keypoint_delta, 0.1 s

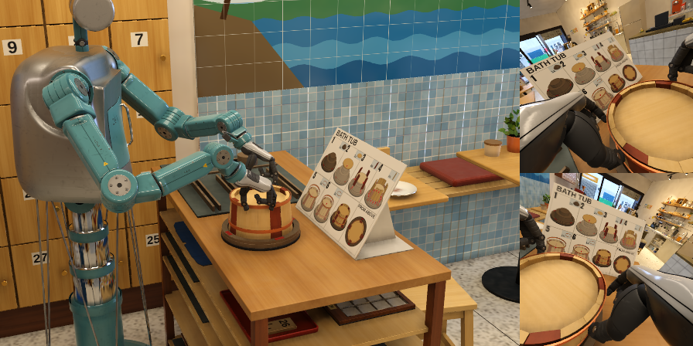R -11 735 1796, 1 94 33, 100 0 -5, 37, tips 13 11 124, 14 82 125, 6 44 73. L -2 736 1982, -1 94 -35, -100 1 4, 37, tips 14 -11 124, 15 -82 125, 6 -43 72. Base. Camera 864, 0 33 94, 100 1 0

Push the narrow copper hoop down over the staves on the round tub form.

R500513501505500500496500500t502501500i501499500m500500500 L500513500505500500496500500t501499500i500501500m500500500 B500500500
